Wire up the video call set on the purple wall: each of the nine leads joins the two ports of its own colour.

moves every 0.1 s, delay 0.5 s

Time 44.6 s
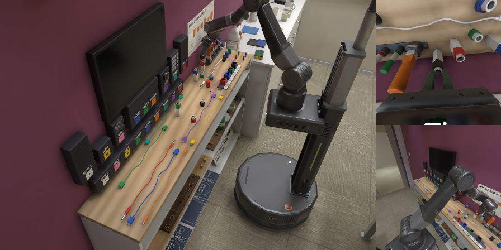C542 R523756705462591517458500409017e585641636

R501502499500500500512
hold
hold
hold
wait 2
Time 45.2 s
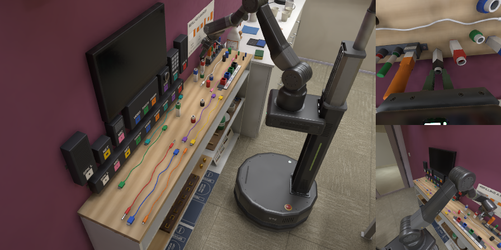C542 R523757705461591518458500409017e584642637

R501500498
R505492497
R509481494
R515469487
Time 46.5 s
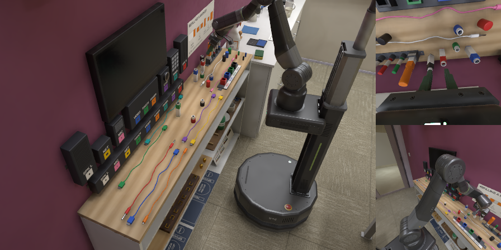C542 R534743688461590518458500409029e596628624

R477499450
R477499450
R477500450
R476500450
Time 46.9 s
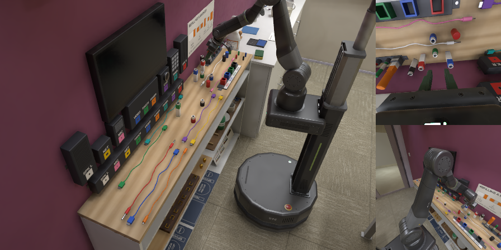C542 R528742665462591518458500409029e598623611

R476499450
R477499450
R477499451
R477500451
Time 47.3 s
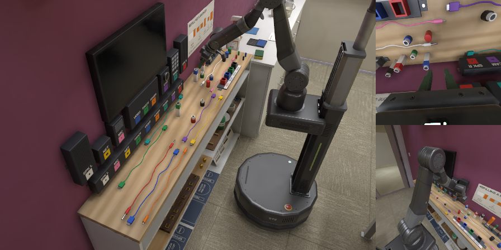C542 R517742644462591518458500409029e594622601

R476500450
R477500450
R477500451500500500500
R478502451
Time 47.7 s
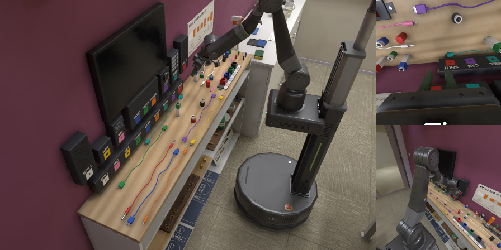C542 R507742623462591518458500409029e590623591

R480508453
R484515457
R489516467
R493512477
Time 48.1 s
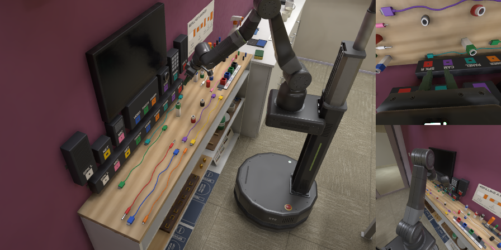C542 R496742601462591518458500409029e585625582

R498506489
hold
hold
hold
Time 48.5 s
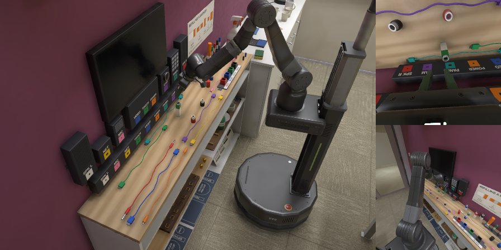C542 R488747582462591519457501410029e578631572

hold
R500508502
R499516504
R500519504
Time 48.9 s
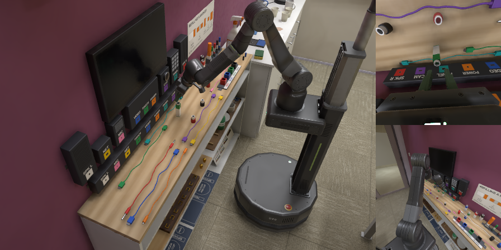C542 R486749577462591518457500410029e575633569

R501516501
R502509500
hold
hold
R501499501499500500497
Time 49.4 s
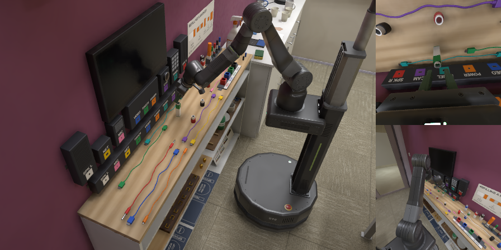C542 R486753578462591518458500409029e573635569

hold
hold
hold
R501499500500500500497
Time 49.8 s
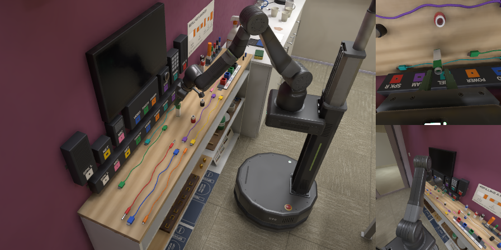C542 R486757578462591518458500409029e571637568

hold
R501499501500500501497
R502499501
R502499501500500500497
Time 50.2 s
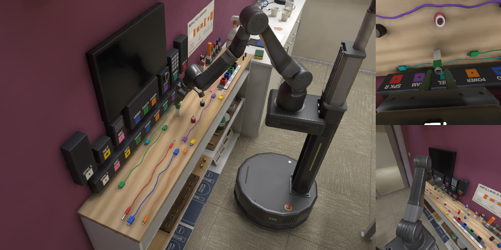C542 R486757578462591517458500409026e571637569

R501499500
R501499500500500500497
R501499500
R501497501
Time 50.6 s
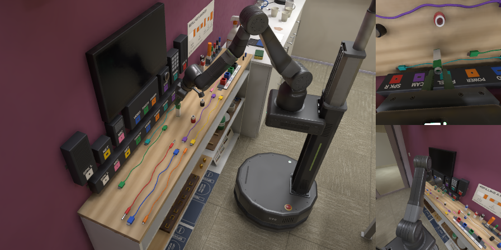C542 R486757578462591517458500409020e571637569

R501489501500500500497
R503480505
R508481520
R514487538
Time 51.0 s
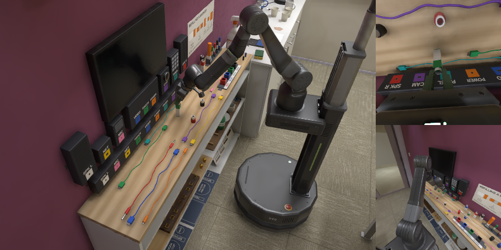C542 R486757578462591518458500409018e571637568

R518494549
R520497552
R520499553
R519499554
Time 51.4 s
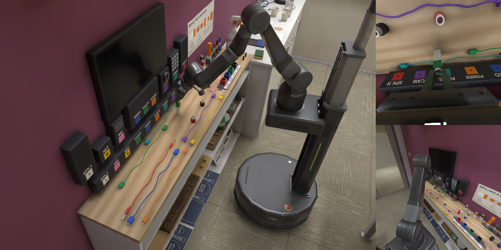C542 R486753579462591518458500409018e573635569

R519500554
R520500553
R520500553
R519499552
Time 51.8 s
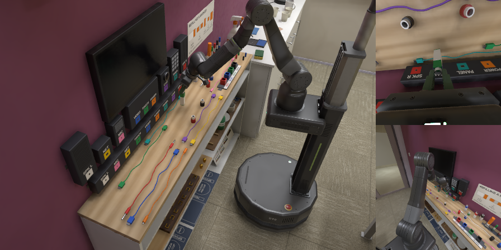C542 R493750598462591517458499409018e578630579

R517502546
R514505536
R508512520
R504516507
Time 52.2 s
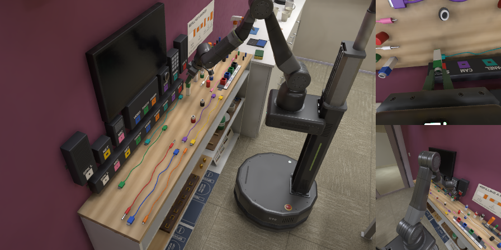C542 R501750621462591517458499409018e581628590

R501514500
R501509499
hold
hold
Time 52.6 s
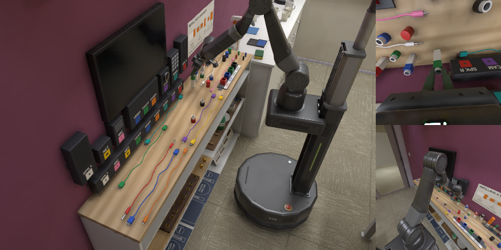C542 R508752640462591517458499409018e582628600

hold
R501500500500500500512
hold
hold
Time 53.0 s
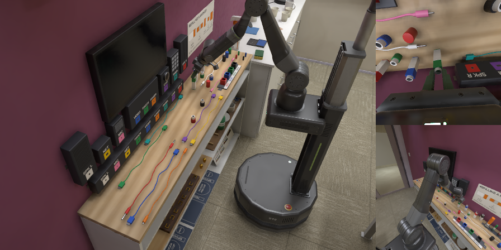C542 R508757642462591517457499409018e579631602

hold
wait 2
R501497499
R504490498
R508482495
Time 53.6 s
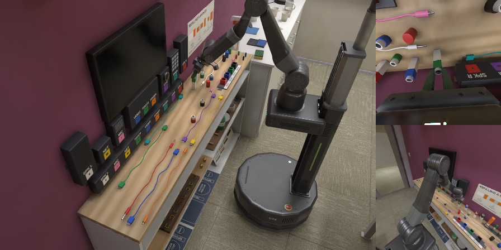C542 R508758642462591517458499409028e579631602

R511476485
R512476474
R506489462
R500505453
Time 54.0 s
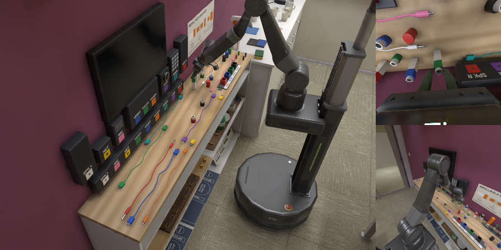C542 R509757642462591517458500409030e579631602

R496510448
R496507447
R497504447
R497504447
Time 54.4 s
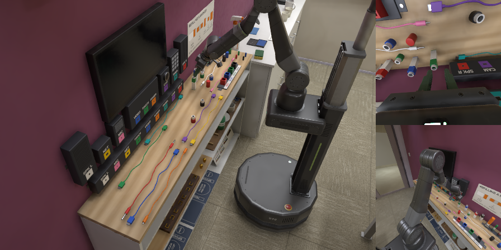C542 R512749636462591518458500409030e587625597

R497504447
R497504447
R497504447500500500500
R496506448
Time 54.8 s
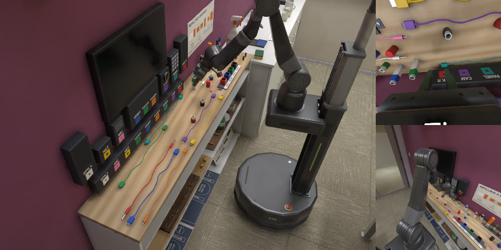C542 R511751612462591518458500409030e586625587

R496512451
R497517456
R499516467
R499512478
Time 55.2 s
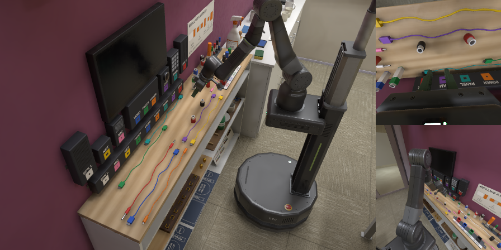C542 R509753589462591518457500410030e585626577

R500506489
hold
hold
hold
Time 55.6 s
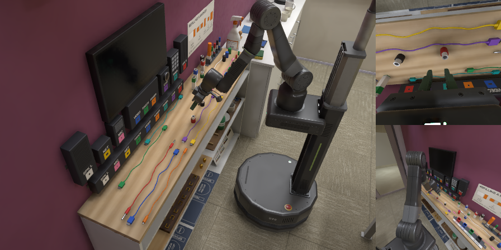C542 R507759569462591519457501410030e581630565

hold
hold
R502499501
hold
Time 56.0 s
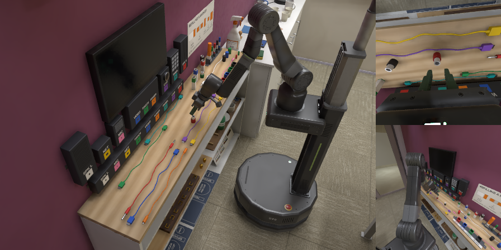C542 R507761564462591518457500410030e579633561

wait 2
R500508502
R499517503
R499520503
R500517502
R500510501
R501503500
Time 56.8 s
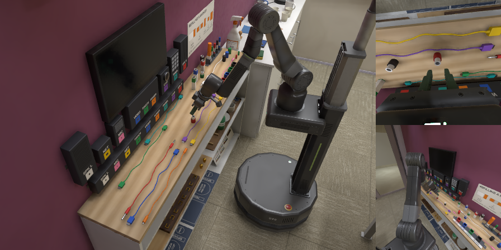C542 R507761564462591518457500410030e579632562

hold
hold
R501499501499500501497
hold
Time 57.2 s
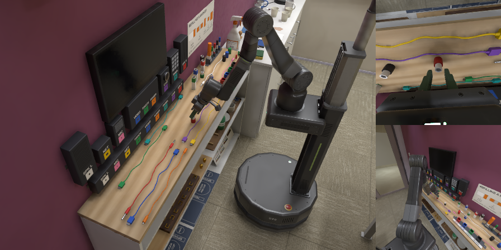C542 R506769565462591518457500410030e573637561

R501499501500500500500
R501499500500500500497
R501499500500500500500
R501499501500500500497
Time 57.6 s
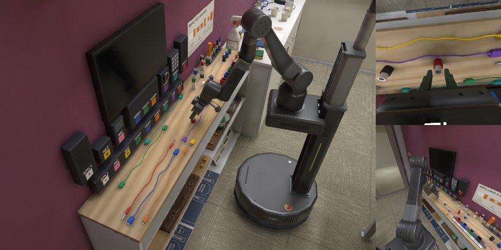C542 R506770565462591518457500410030e572638561

hold
R501499500500500500497
hold
R501499500500500500497
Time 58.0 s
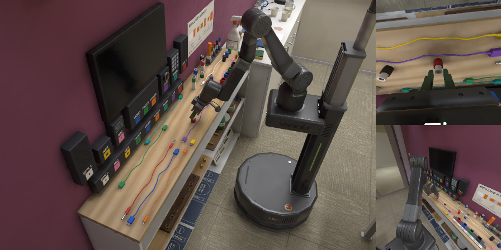C542 R506770565462591518457500410024e572638562

R501499501
R501499501500500500497
R502497501
R501489501
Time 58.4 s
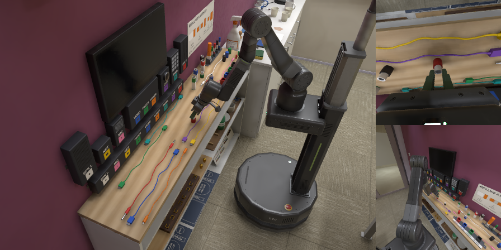C542 R506770565462591518457500410018e572638562

R501478501
R501463501
R502453502
R502449509
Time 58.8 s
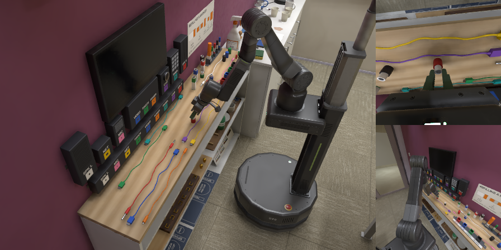C542 R506770565462591518457500410017e572638562

R502452519
R502465535
R503480547
R503491554
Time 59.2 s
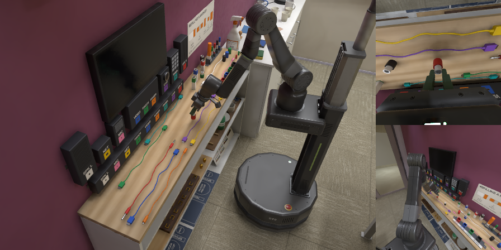C542 R506761565462591518457500410017e579632562

R503497556
R503500556
R503500556
R503499556
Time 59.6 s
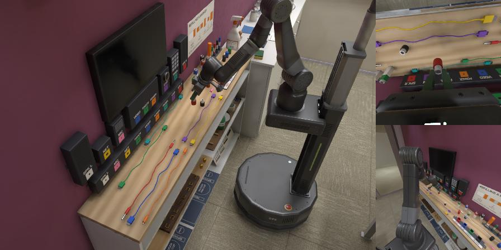C542 R507742573462591517457499409017e592623569

R503499555
R503499555
R504499555
R503499555
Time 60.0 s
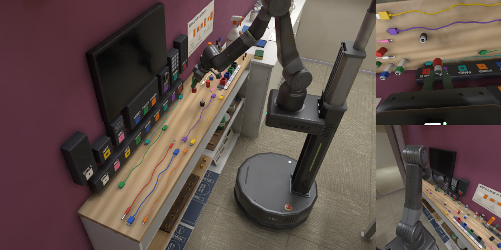C542 R508740597462591517457499409017e593621579

R503499555
R503500555
R504500555
R504499555
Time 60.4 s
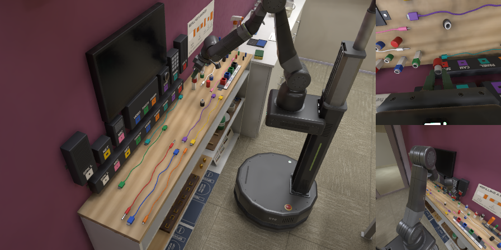C542 R509740621462591517457499409017e592622589

R504499554
R503503552
R503508547
R502514535
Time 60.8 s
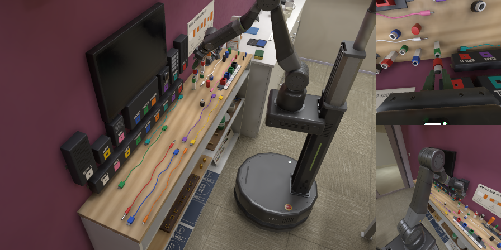C542 R509740644462591517457499410017e590624600

R502519523
R501522512
R501524507
R501525502
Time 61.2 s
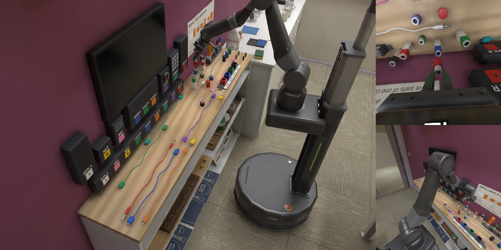C542 R511741668462591517458499409017e587628612

R501526500
R500526499
R501526499
R501523499
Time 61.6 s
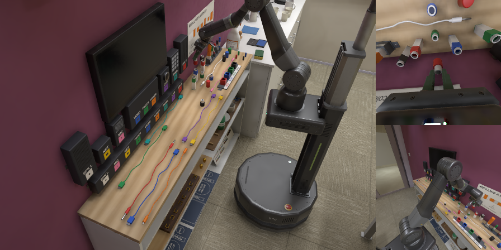C542 R511749680462591517457500410017e583634620

R501519499
R501513498
R500508499
R501504499
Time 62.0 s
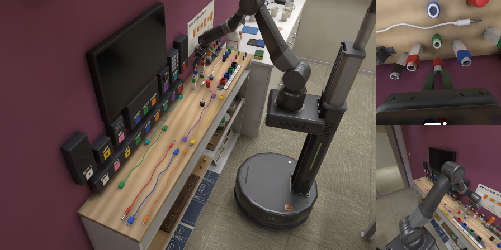C542 R511760681462591518457500410017e578640624

hold
R501500499
hold
R501500499500500500509
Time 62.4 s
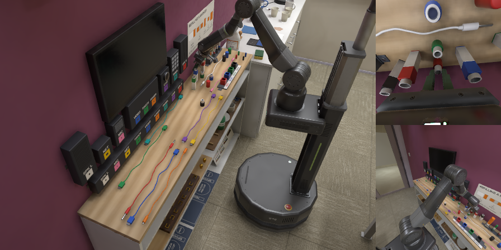C542 R511769681462591518457500410017e574644626

hold
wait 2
R501497499
R504490498
R508481495
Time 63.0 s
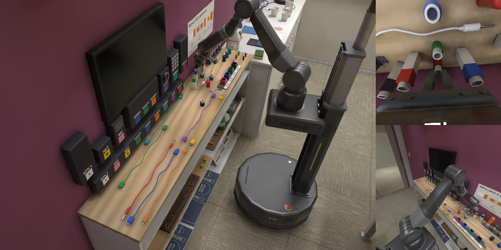C542 R511770680462591518457500410017e573645626

R513470489
R515463482
R514463471
R512467462
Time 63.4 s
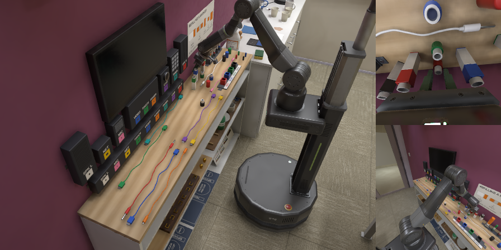C542 R511770680462591518457500410026e573645626

R511471457
R511472456
R511472456
R511472456
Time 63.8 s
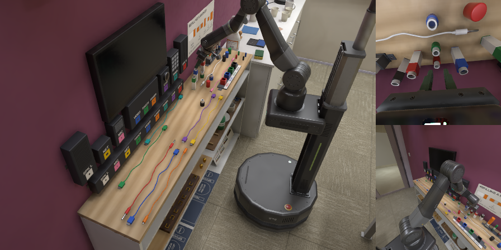C542 R516759676462591518457500410026e581636621

R511472456
R511472455
R511472455
R511472456
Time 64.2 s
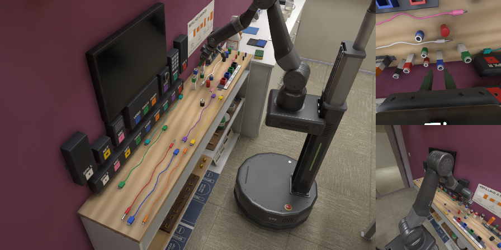C542 R520746659462591518457500410026e591625608

R511473458
R510475461500499500500
R508481469
R505487478
